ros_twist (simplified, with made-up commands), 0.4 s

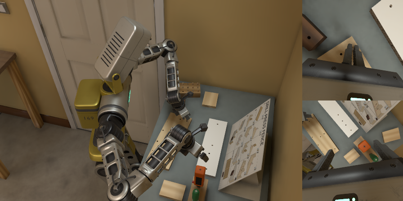R 395 -244 322, 30 30 -91, 71 -71 0, 110. L 387 166 56, 35 15 -93, 40 -92 0, 6. Base. Camera 302 -1019 1445, -6 69 -73, 100 4 -5

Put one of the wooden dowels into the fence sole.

right_twist: {linear: {x: 0.000, y: 0.000, z: 0.000}, angular: {x: 0.00, y: 0.00, z: 0.00}}
right_gripper: {position: 0.110}
left_twist: {linear: {x: -0.001, y: 0.000, z: -0.024}, angular: {x: 0.00, y: 0.00, z: 0.00}}
left_gripper: {position: 0.000}
cmd_vel: {linear: {x: 0.000, y: 0.000}, angular: {z: 0.000}}
